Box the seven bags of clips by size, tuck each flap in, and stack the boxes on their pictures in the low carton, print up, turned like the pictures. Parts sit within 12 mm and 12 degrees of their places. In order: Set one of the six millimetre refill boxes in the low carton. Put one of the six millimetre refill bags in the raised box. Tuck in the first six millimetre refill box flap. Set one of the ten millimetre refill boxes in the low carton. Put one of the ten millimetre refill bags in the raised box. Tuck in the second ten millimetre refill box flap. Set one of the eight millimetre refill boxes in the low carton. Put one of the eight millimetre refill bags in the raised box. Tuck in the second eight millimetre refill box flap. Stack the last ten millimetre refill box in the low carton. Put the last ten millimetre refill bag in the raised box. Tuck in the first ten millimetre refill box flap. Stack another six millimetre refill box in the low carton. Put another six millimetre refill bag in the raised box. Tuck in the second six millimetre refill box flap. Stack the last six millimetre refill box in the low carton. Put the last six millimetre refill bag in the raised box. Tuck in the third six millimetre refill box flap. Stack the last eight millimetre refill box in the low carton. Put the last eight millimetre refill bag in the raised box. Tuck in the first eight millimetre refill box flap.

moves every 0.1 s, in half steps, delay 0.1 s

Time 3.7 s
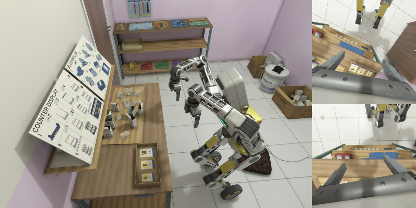C544 R523726507500600500529500404110e575683555 L541702424500600500529500404110e593661376

hold
R500496500 L500496500
R500488500e500488500 L500488500e500488500
R500474500e500474500 L500474500e500472500
R500462500e500462500 L500462500e500462500
R500454500e501456498 L500454500e499458502
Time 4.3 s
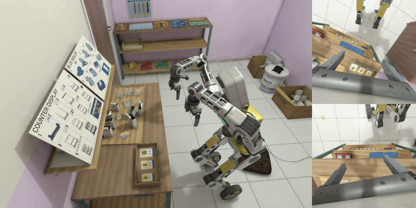C544 R523721507500600500529500404110e576678555 L541696424500600500529500404110e593656376

R500448500e502452497 L500448500e500458503
R500452500e501456498 L500452500e499458502
R500458500e500460500 L500458500e500458500
R500462500e499460502 L500462500e500458500
R500460500e500460500 L500460500e500458500
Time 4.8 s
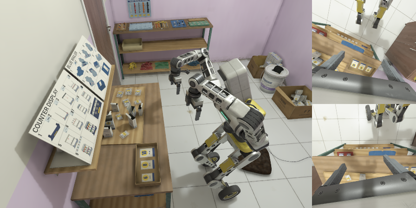C544 R523709507500600500529500404110e576669555 L541685424500600500529500404110e593647376

R500460500e500458500 L500458500e500460500
R500460500e500458500 L500458500e500460500
R500460500e500460500 L500460500e500460500
R500460500e500460500 L500462500e500460500
R500460500e500460500 L500462500e500460500
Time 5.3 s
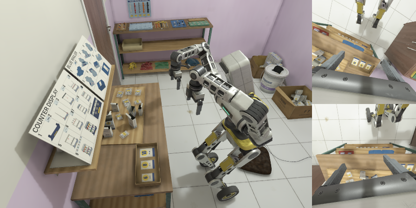C544 R523698507500600500529500404110e576657555 L541673424500600500529500404110e593636376

R500462500e499460502 L500462500e500460500
R500462500e499460502 L500462500e498460499
R500464500e499462502 L500464500e500460497
R500470500e498464503 L500470500e501460496
R500482500e498476503 L500482500e501472498
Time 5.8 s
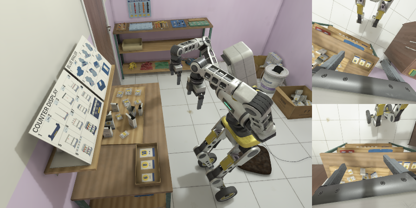C544 R523688507500600500529500404110e576647555 L541663424500600500529500404110e593625376

hold
hold
L500498500
hold
L500498500
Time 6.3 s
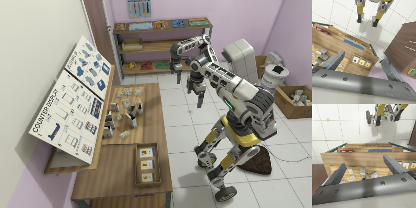C544 R523686507500600500529500404110e575644555 L541662424500600500529500404110e593622376

hold
R497500500499500502500
R493502500497500505500
R486506500494498508500
R478510499494498513500
R472512498490498517500e507518515
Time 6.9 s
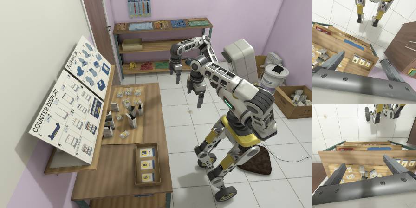C544 R521687507495600497530499405110e575645556 L541662424500600500529500404110e593622376

R466512496488496521500e507524517
R460512494487494525500e505532521
R454512489484492530500e503542524
R450508484481490533500e503546524
R447502477481490538500e498554523
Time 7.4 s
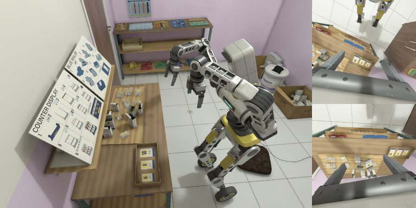C544 R510690505473595483536494407110e576653561 L541662424500600500529500404110e593621376

R444496468478486541500e495562524
R443488460478482545500e493562520
R445478454479478551500e491562516
R448466446480474557500e487562511
R454454440483470562500e484564508
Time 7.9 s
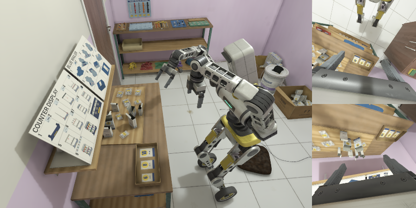C544 R494686493440567456556496417110e574672567 L541662424500600500529500404110e593621376

R459442440489468568500e480560503
R464432443496468575500
R470426449507468583500
R477422457519470592500
R483424466527476597500e482526495
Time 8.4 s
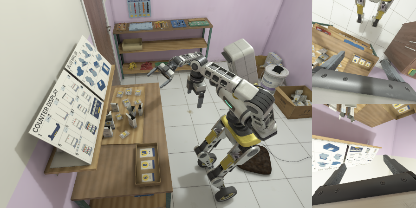C544 R485668479426517435565545438110e569685567 L541662424500600500529500404110e593621376

R491426474535482603500e488510496 Le500496497
R504432473540488609500e489506495 Le500500497
R520438468541490615500e485508494 Le500504500
R539450459544490617500e480510493
R556464452545492620500e477510491
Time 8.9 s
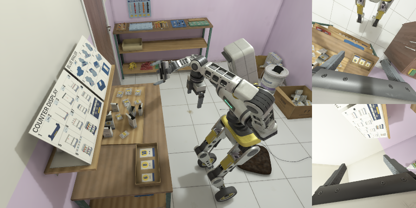C544 R487652471439475425501595468110e566687566 L541662424500600500529500404110e593621376

R572484443545490623500e478504489 Le500500500
R586504441541486625500e474500489
R599530436540480624500e472498488
R604554436538474615500e472494485 Le500500500
R601572444537470604500e469490485
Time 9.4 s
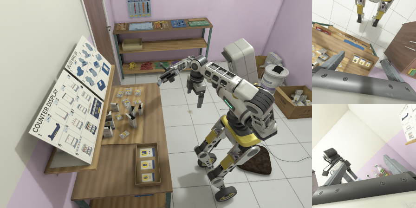C544 R512655454496469405407536492110e558687562 L541662424500600500529500404110e593621376

R593588451536468594500e468490482
R581598462538466585500e469486481 Le500500500
R566604473539464577500e468482475
R550608484541464570500e468478475
R537610497541466566500e473478479
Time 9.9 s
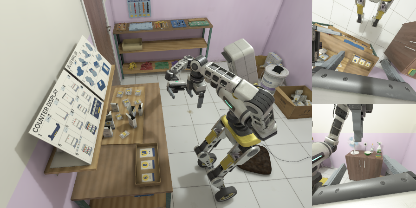C544 R532678445534510406410473465110e551684557 L541662424500600500529500404110e593622376

R521606508542470562500e476478478
R505600518543472557500e479474481
R490592527544474556500e481470479
R479584534543474553500e482470480
R469572540543476550500e483470478
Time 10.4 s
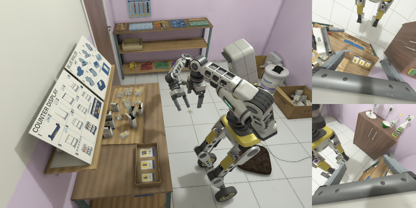C544 R533707450534568435451454426110e544676551 L541662424500600500529500404110e593621376

R460560546541480546500e488472482
R454548548540482543500e492470484
R452538547537484541500e493472485
R450526546535486537500e493476485
R450518546535488534500e495474487
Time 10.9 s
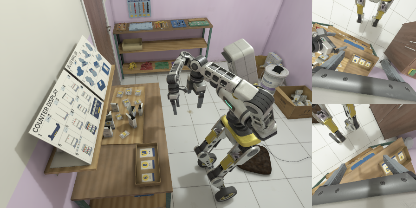C544 R521720462510595470481472406110e542669547 L541662424500600500529500404110e593622376

R453510543531490532500e496476488
R456502538528492527500e498478489
R461498534524494525500e500480490
R468496529519496521500
R474494523517496517500
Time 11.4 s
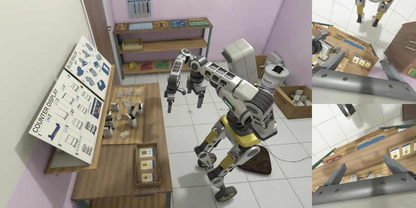C544 R511720472488599492492491401110e542664544 L541662424500600500529500404110e593622376

R477494518514498512500
R484496513509498509500
R491498509505498506500
R498498503
hold
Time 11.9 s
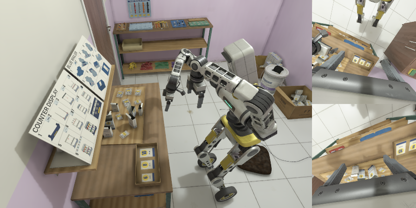C544 R506719476479598501495500400110e541663543 L541662424500600500529500404110e593622376

hold
hold
L499500502503500500500
L497504510507498500500
L495508524514494498500
L493510537523490495500
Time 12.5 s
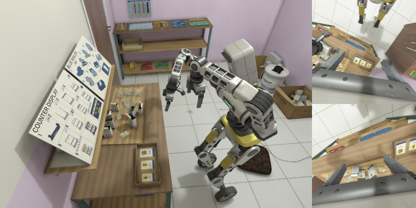C544 R506719476479598501495500400110e541663543 L541662426500600504530504405110e592622375

L493510551533486491500
L492506563541480490500
L491500572550474484500
L488488580558468477500e464536467
L484474582564464469500e461544465
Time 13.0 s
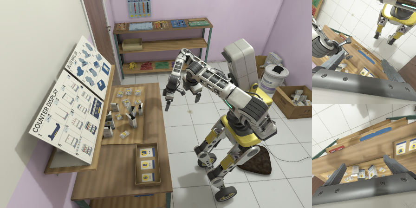C544 R506719476479598501495500400110e541663543 L538663444507588546552536423110e585629369

L478458580569458461500e461548462
L469438571573452449500e462554461
L458422556577448437500e462562461
L440412533579446426500e466570459
L419410504580448415500e468574458
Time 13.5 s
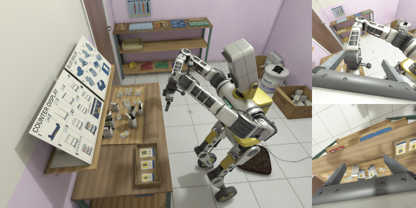C544 R506719476479598501495500400110e541663543 L530648461508541591591535476110e576640362

L399414473581450403500e470580459
L380430442582452394500e477584459
L365454414583454390500e483588461
L353486389585458386500
L350520369587462388500
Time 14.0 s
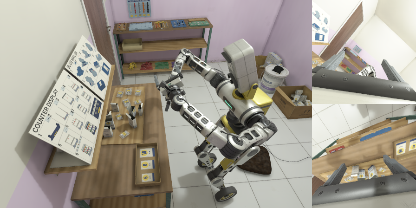C544 R506719476479598501495500400110e541663543 L499631447468476592581443513110e569661352

L352554359585464391500
L365588355582464394500
L381618360579466399500
L403642370574468403500
L427656385570470408500
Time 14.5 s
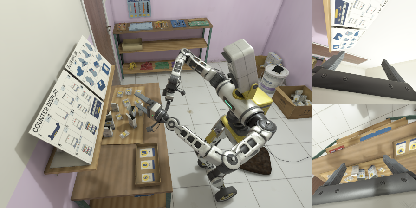C544 R506719476479598501495500400110e541663543 L462657407413484547492411455110e569686345

L456664403566474414500e508564496
L479664422558478421500e510558497
L496652441551480428500e510550500
L510636458545482436500e510542500
L519618469539486444500e510536500
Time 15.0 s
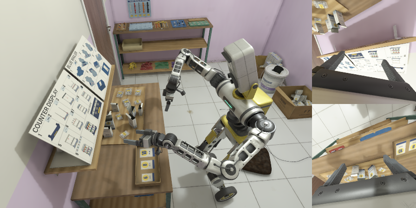C544 R506719475479598501495500400110e541662543 L456695388409526531460462417110e571699344

L523596477532490454500e511530498
L522576486524492463500e507522500
L517556493517494473500
L512532496512496484500
L507514497
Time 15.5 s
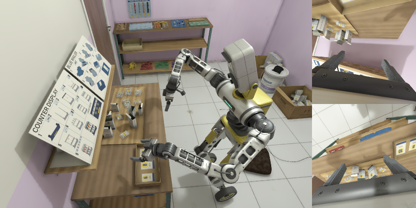C544 R506719476479598501495500400110e541663543 L462717384420549534461500408110e573707344

hold
hold
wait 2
B500500498
B500500494
B500500487
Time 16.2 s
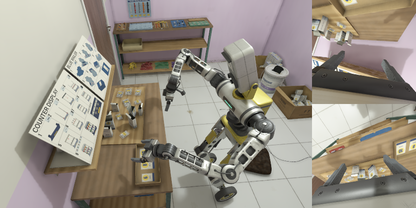C544 R506719476479598501494500400110e542663544 L462718385420550535460500408110e573707344

B500500480
L500500503 B500500473
B500500467
R500500503500502500500 L499500502 B500500461
L499500502 B500500455
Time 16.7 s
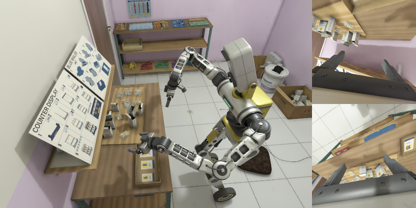C544 R510719487479598503485500401110e550663550 L457717400424550542452500412110e565707349

B500500449
B500500444
B500500440
B500500435
L500500503 B500500431
